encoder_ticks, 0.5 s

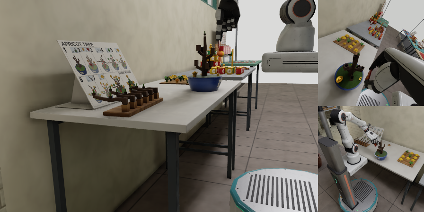R joints -15 -19 142 -65 77 107, 405 -60 1019, 17 -1 -99, 3 -100 1, 25, tips 21 34 176, 21 96 178, 9 64 89, -15 61 79, -31 60 72. Torso joints 529. Base. Camera 128 1374 945, 39 -90 -19, -92 -39 -2
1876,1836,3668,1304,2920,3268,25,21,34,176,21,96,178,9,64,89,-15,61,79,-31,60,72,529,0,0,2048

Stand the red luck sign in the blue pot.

1947,2008,3719,1242,2718,3499,10,21,45,174,22,85,176,9,63,90,-15,61,79,-30,59,72,529,0,0,2048
